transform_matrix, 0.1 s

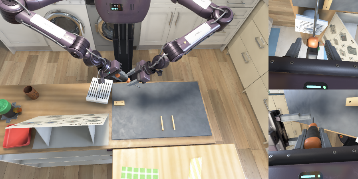R 419 -8 239, 3 66 -75, 0 -75 -66, 29. L 419 25 224, -1 -71 -71, 100 -1 0, 58. Base. Camera 916 -11 1000, -48 6 -87, 6 100 4
right matrix: 1.000 0.001 0.026 0.419 -0.016 -0.750 0.662 -0.008 0.020 -0.662 -0.749 0.239; gripper: 0.029
left matrix: 0.005 1.000 -0.006 0.419 0.705 -0.008 -0.709 0.025 -0.709 -0.001 -0.705 0.224; gripper: 0.058
base: 0.000 0.000 0.000

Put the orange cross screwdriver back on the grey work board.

right matrix: 1.000 0.002 0.026 0.419 -0.016 -0.749 0.662 -0.008 0.021 -0.662 -0.749 0.239; gripper: 0.000
left matrix: 0.002 1.000 0.003 0.418 0.701 0.000 -0.714 0.016 -0.714 0.004 -0.701 0.215
